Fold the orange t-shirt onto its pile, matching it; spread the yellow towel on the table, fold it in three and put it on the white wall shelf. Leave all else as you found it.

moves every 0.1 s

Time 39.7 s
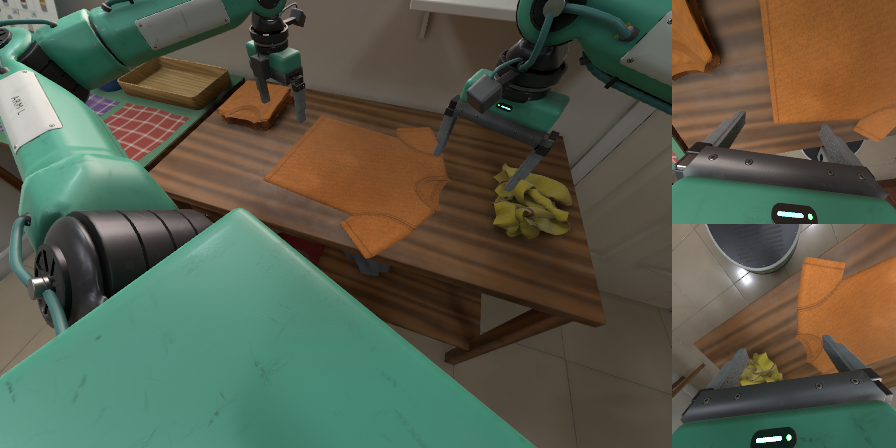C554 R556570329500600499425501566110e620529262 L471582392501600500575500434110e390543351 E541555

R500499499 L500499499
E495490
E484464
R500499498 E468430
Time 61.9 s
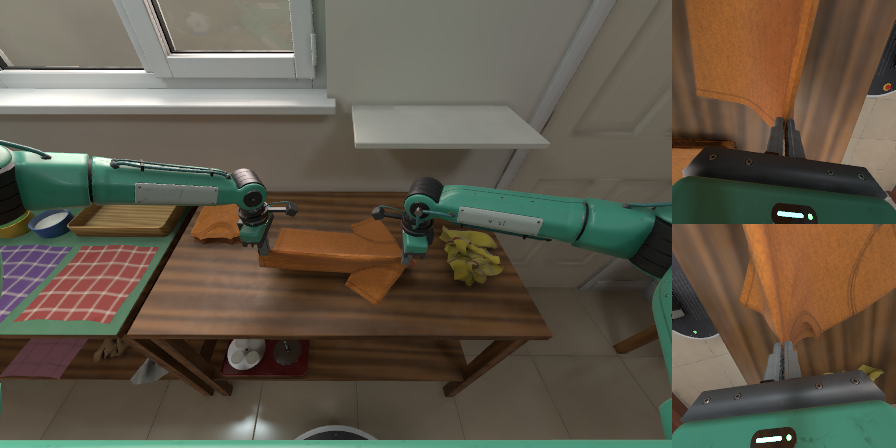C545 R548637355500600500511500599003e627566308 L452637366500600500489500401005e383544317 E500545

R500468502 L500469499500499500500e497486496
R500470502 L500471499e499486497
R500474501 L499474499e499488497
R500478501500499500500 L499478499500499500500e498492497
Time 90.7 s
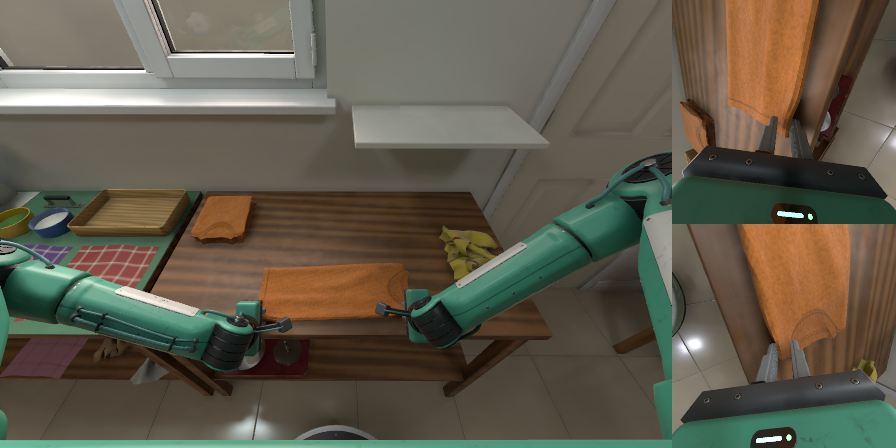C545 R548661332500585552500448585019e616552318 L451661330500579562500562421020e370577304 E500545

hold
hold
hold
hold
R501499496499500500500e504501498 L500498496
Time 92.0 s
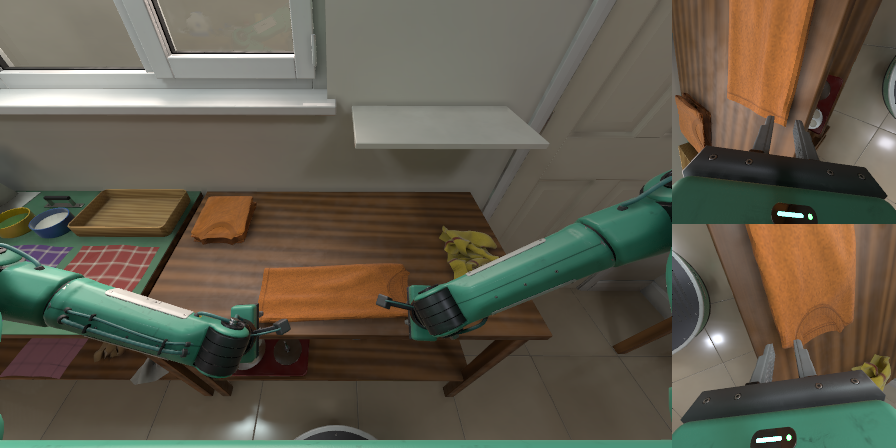C545 R548655327501592539507461592029e624553312 L452656325500582558507558419029e368575303 E500545

R496478516489513504503e510497492 L509481502492488493503e502490505
R495478517490512504500 L510481502492489493500
R495479517490512504503 L510482502492489493503
R496484513489513504500 L508486501491488493500
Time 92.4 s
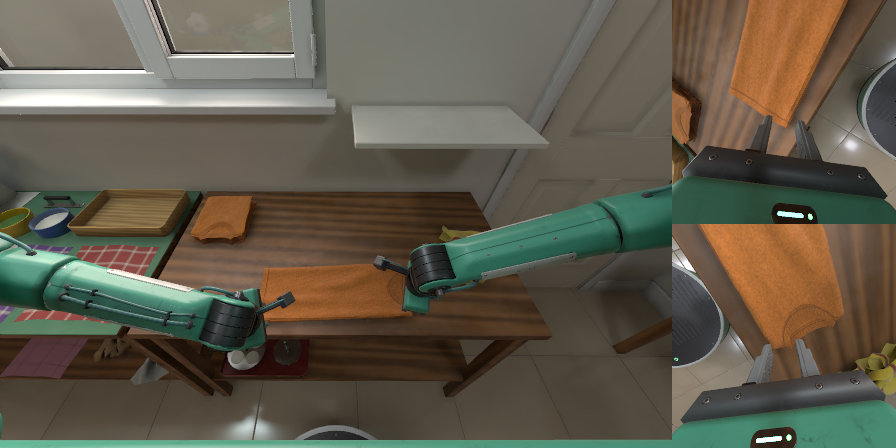C545 R546648333502597526524475594035e626550310 L455649326499587549524548415035e369572305 E500545

R497489509490512504500 L506491500492489494500
R498495503494507502500 L503495499495494496500
hold
R500499499500501500500 L500499499500500500500
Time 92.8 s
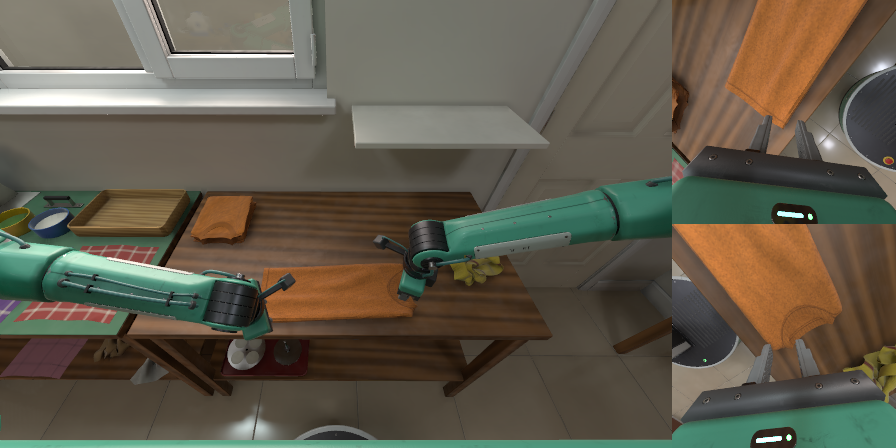C545 R545644336500599514537487592035e626548310 L457646326501592540537537415035e369571305 E500545

hold
R500499500500501500503 L501500499500499500503
R498499501498506500500 L502500499499493498500
R494500504496512500500 L505500500497487496503
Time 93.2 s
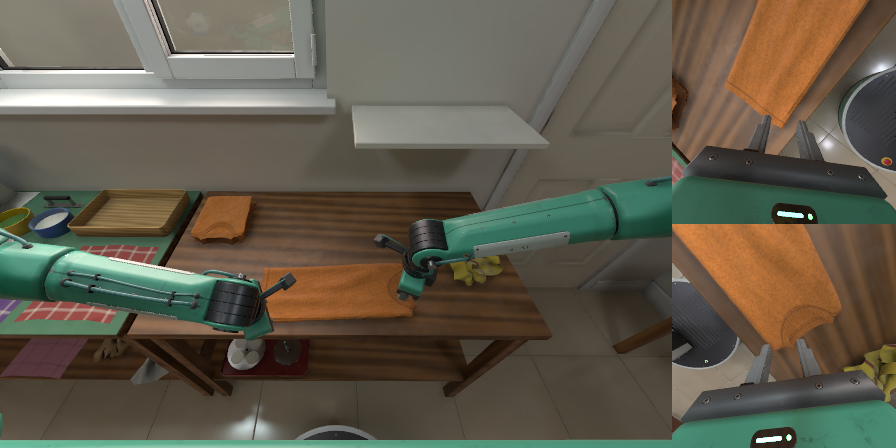C545 R545644337501599513541488590038e625548310 L458646326500592540541536416038e369571305 E500545

R489501509496516500500 L510500501497484495500
R484501514496517500503e477503516 L515501502497484495500
R479501518495516500500 L521500502496484495500
R475501522495516500500 L524500503496484495504e524509517
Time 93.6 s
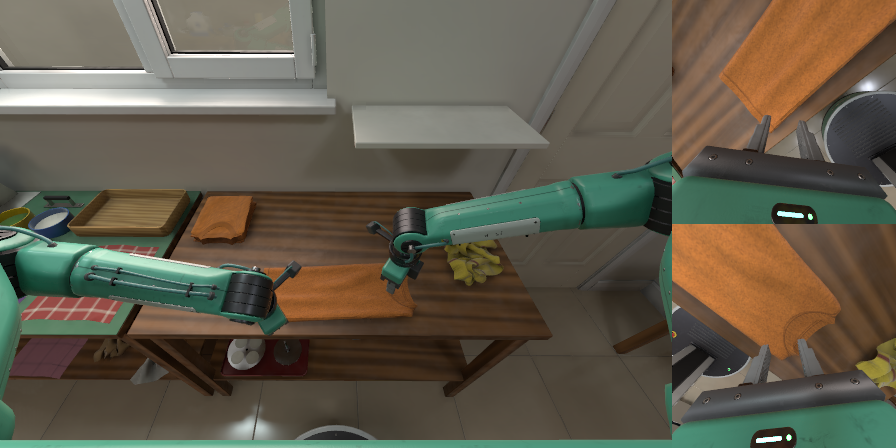C545 R539645342503600506561494579041e618549316 L464647327498594535561529426039e375576309 E500545

R471501524495516500500 L527500503497484496500e527511518
R469502525496516500504 L529501504497484495500e527512516
R468502526496516500500 L530501503496484495500e527514514
R468502526496516500500 L531501504496484495503e527514513
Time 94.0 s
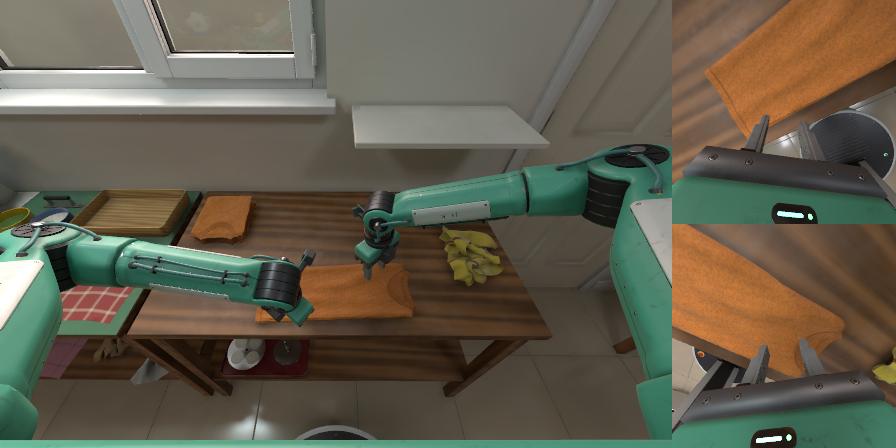C545 R526646353504600498578499563045e603553324 L475647328497596529579520442043e386581316 E500545

R468503525496516500500 L531501504497484495500e528514512
R470504523496516500504 L530502504497484495500e526513510
R472503520496517500500 L527502503497484495500
R474503516496516500500 L524502503497484495504
